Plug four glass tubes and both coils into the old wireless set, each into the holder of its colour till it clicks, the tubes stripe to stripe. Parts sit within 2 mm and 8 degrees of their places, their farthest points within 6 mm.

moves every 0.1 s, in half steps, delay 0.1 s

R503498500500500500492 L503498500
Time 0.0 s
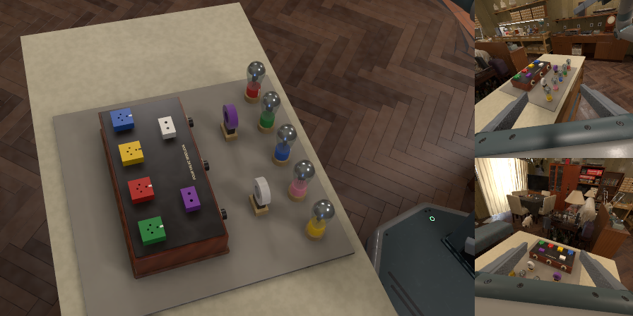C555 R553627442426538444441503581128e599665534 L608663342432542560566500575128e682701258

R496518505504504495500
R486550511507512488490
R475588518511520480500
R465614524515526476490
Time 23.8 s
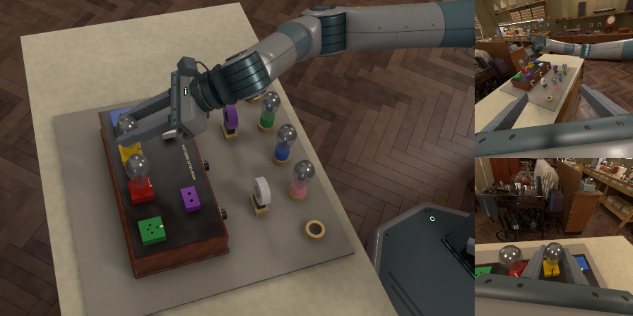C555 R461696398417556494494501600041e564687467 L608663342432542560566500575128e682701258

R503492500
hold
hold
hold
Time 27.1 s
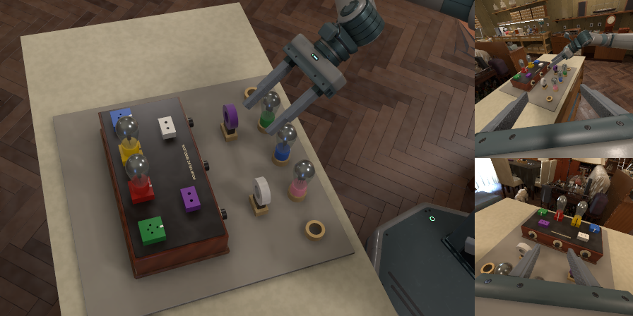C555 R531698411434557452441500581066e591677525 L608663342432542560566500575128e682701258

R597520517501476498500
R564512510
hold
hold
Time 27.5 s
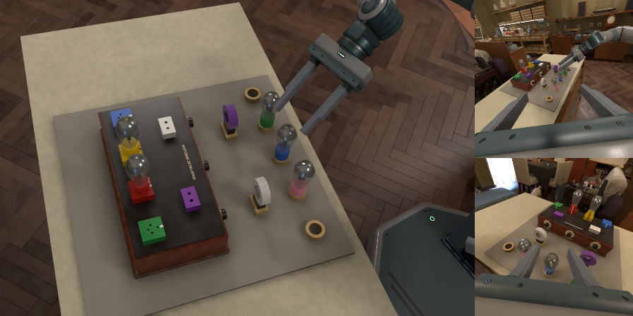C555 R544701413439557445433500574066e598669533 L608663342432542560566500575128e682701258

R504500498500498500500
hold
R504498501
hold
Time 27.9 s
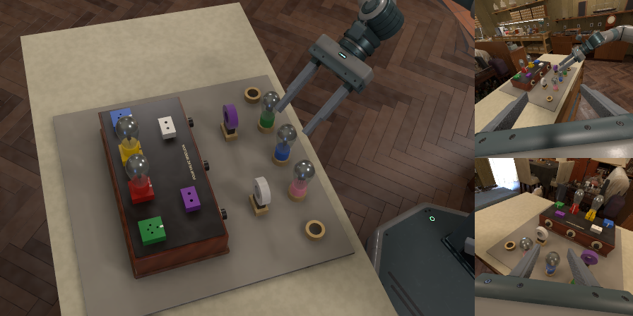C555 R544701413439557445433500574066e598669533 L608663342432542560566500575128e682701258

R503502500
R498520496
R492544494
R491560492500498500500
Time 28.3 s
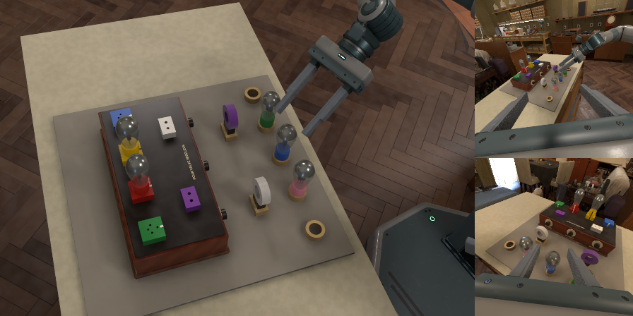C555 R543704412440557445433500574066e598670533 L608663342432542560566500575128e682701258

R491562492
R492550494
R497536495
R500518497
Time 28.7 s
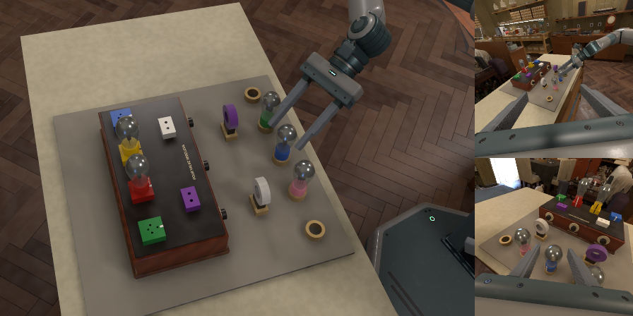C555 R542714411440557444432500573066e598675532 L608663342432542560566500575128e682701258

hold
hold
R503498500500500500460
R503498500500500500460
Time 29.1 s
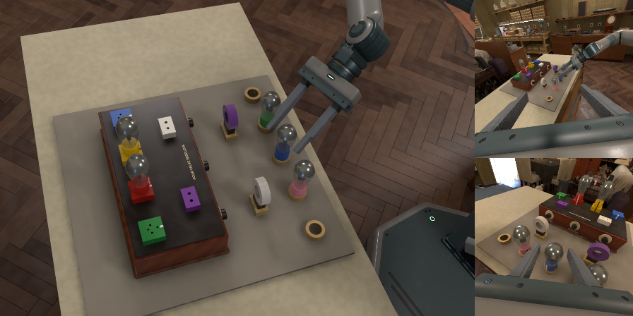C555 R542715411440558444432500573062e598675532 L608663342432542560566500575128e682701258

R503498500500500500460
R503498500500500500490
R503498500500500500490
R503498500500500500490
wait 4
R503480500
R498458499
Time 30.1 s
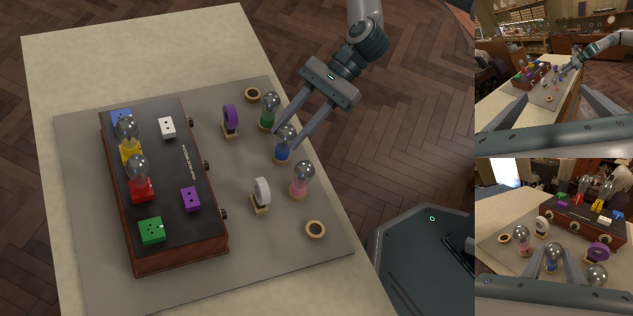C555 R542715411440558444432500573041e598675532 L608663342432542560566500575128e682701258

R482426501500496500500
R460406501500492500500
R442392502499488502500e488470493
R428390503499488502500e480480484
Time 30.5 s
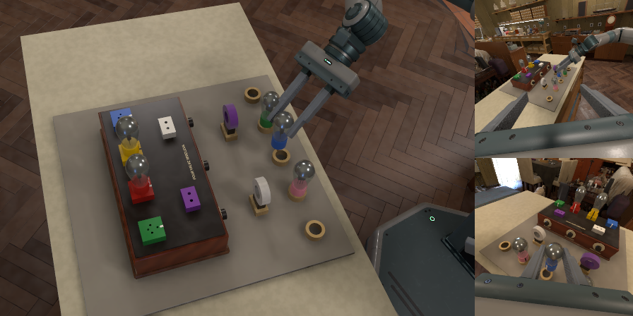C555 R536701411443558442429500571041e597671532 L608663342432542560566500575128e682701258

R412400503499486502500
R398416505499484502500
R387438506499484502500
R378456507499486502500
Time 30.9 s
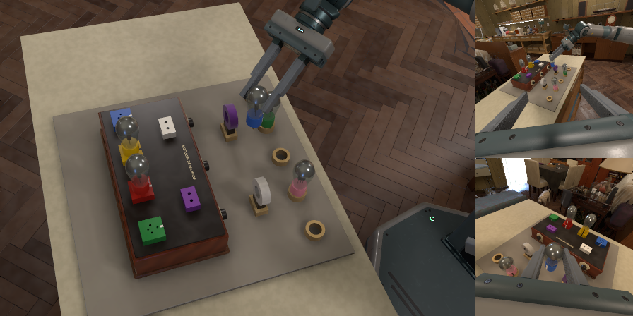C555 R518686412448558437423500564041e592671527 L608663342432542560566500575128e682701258

R373472508500486503500
R370484508500486503500
R369490509500486503500
R367494508502486501500
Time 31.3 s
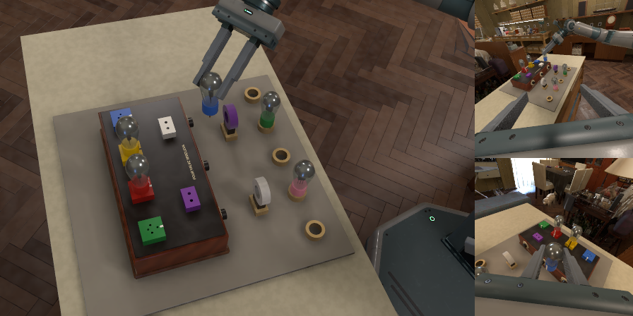C555 R495682414454557432417501556041e582676515 L608663342432542560566500575128e682701258

R367494508502488501500
R371496506502488501500
R381502507500490503500
R390508506500492503500
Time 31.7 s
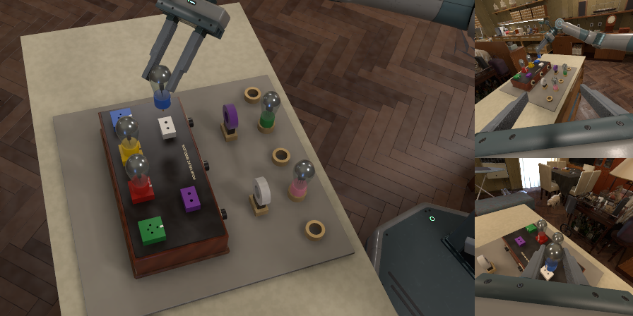C555 R472682416461557428413501548041e570676497 L608663342432542560566500575128e682701258

R404514507502494501500
R420516507503496503500
R449514502503498503500
R476508501
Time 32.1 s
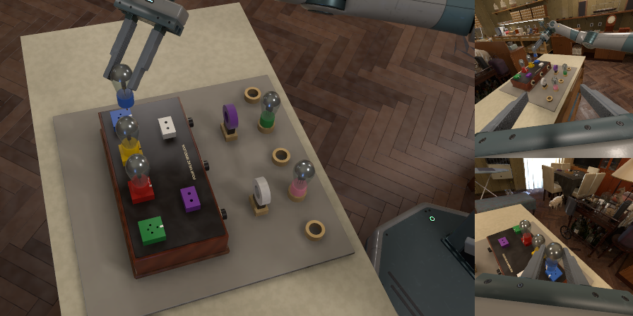C555 R457684417463557426411500545041e563670480 L607663342432542560566500575128e682701258

hold
hold
R504498501
hold
hold
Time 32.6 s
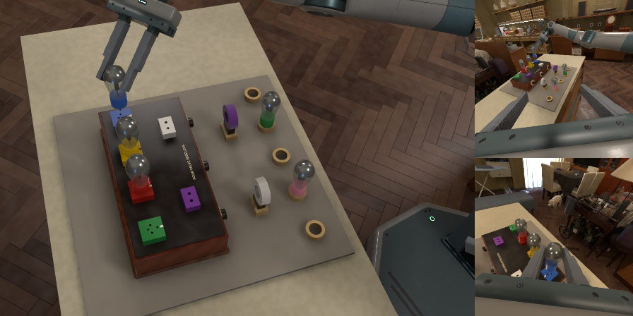C555 R456685417463557427411499545041e563669479 L608663342432542560566500575128e682701258

hold
R506498499
hold
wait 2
R504518501501500498500
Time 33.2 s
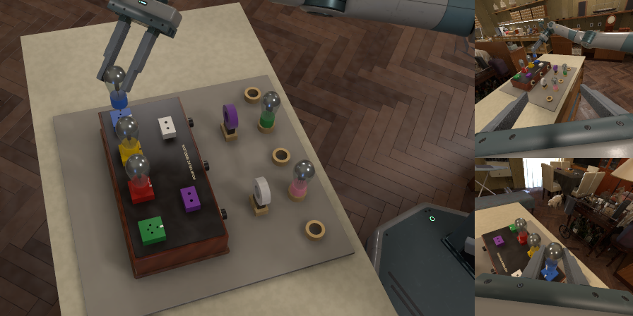C555 R456685417463557427411499545041e563669479 L608663342432542560566500575128e682701258

R503538503501502498500
R503542503
R502530501
R503518500
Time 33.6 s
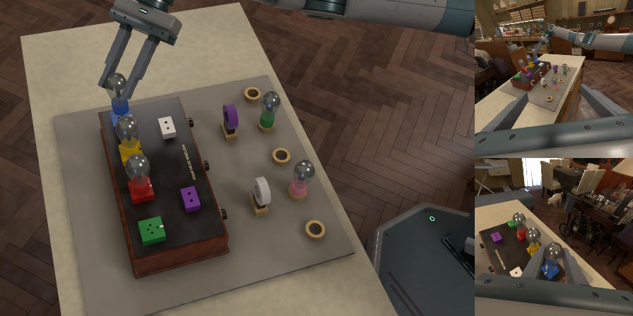C555 R456692418463558428411500546041e563673480 L608663342432542560566500575128e682701258

R504510498
R506510499
R504508501
R504506501
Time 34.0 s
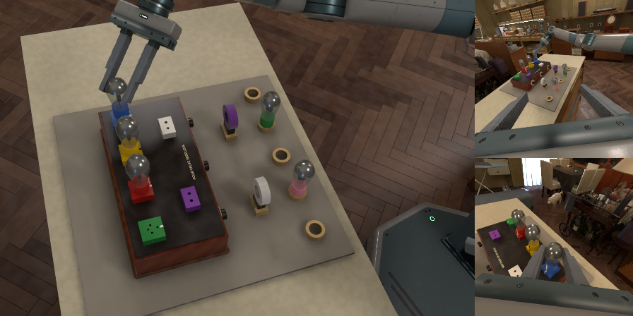C555 R456694418462558428411500546041e564674480 L608663342432542560566500575128e682701258

hold
hold
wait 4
R504494498
hold
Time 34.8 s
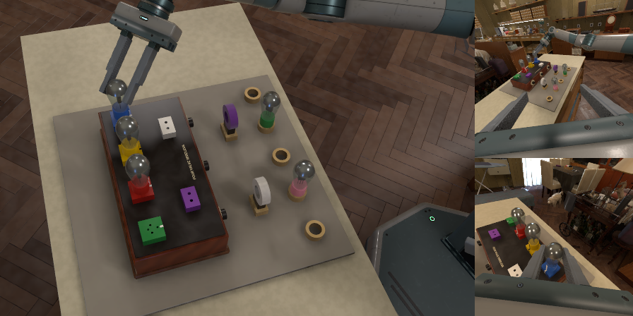C555 R456695418463558428411500546041e564674480 L608663342432542560566500575128e682701258

hold
hold
R504508501
R504522501
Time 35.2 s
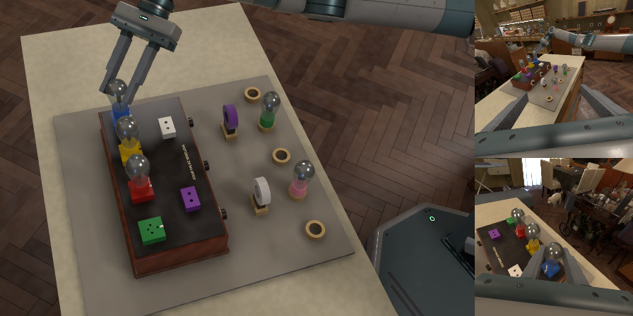C555 R456695417463558428411500546041e564674480 L608663342432542560566500575128e682701258

R504532501
R503534500
R503536500
R503534500505500497500
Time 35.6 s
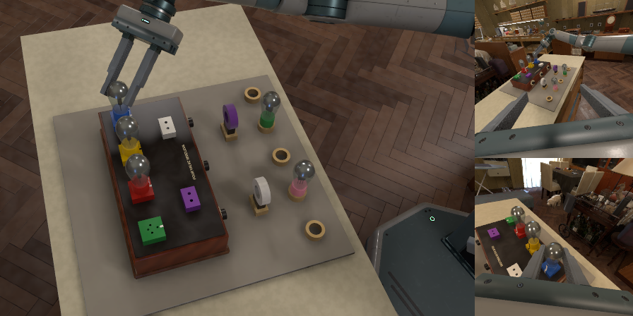C555 R456696417461556427411499546041e564676480 L608663342432542560566500575128e682701258

R504518501
R504504501
R504496501
R504492501
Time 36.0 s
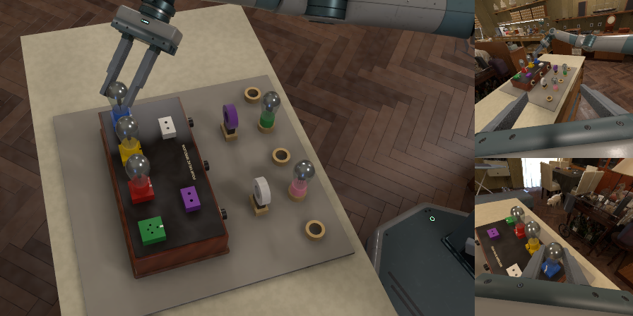C555 R456696417462557427411499546041e564676480 L608663342432542560566500575128e682701258

R504490501
hold
hold
R504490501500500500525
hold
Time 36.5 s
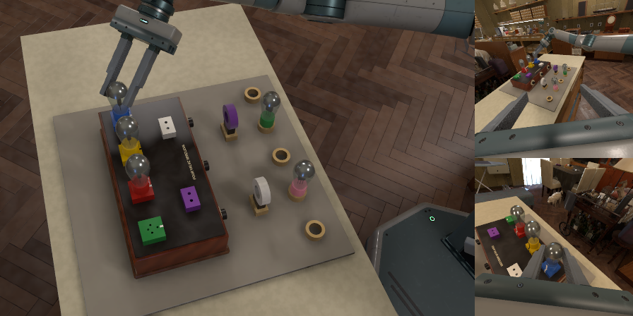C555 R456696417462558428411500546041e564675480 L607663342432542560566500575128e682701258

hold
hold
R504496498
R506482499
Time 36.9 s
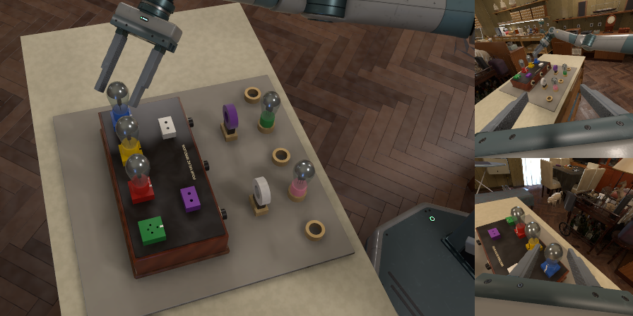C555 R456696418462558428411500546066e564674480 L608663342432542560566500575128e682701258

R509462505
R511434512
R513416516
R510432513
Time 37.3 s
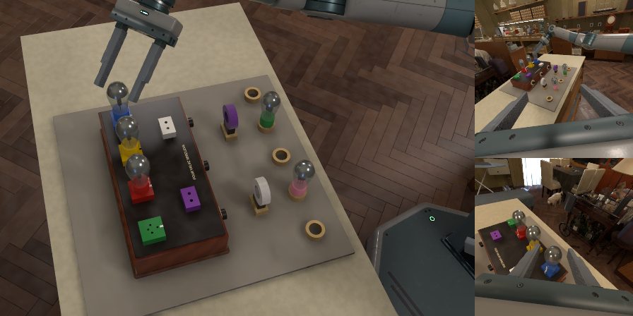C555 R457689419463558428411500546066e563670481 L608663342432542560566500575128e682701258

hold
hold
hold
hold
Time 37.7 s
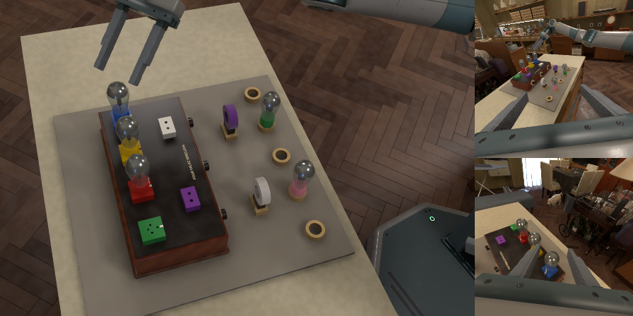C555 R457682420462558428411500546066e563668481 L608663342432542560566500575128e682701258

R532502505500502500500
R564510513500506500500
R596518521500508500500
R615522524499508502500
